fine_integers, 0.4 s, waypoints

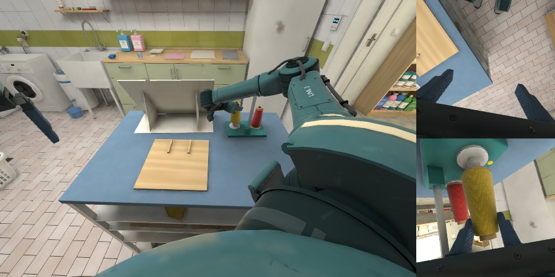R 460 -607 138, -5 -88 -47, 100 -5 -1, 40. L 460 69 318, 0 0 -100, 0 100 0, 110. Base. Head -44 42. Camera 90 -58 509, 54 -52 -67, -69 -72 0
45957,-60674,13820,16073,15356,-9675,3984,45964,6901,31797,-18,31413,-5,11000,0,0,0,-7660,7309

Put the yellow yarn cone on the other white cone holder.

45978,-61269,13403,16723,15927,-9020,64,45966,6899,31794,-12,31411,1,11000,10,2,0,-7654,7309
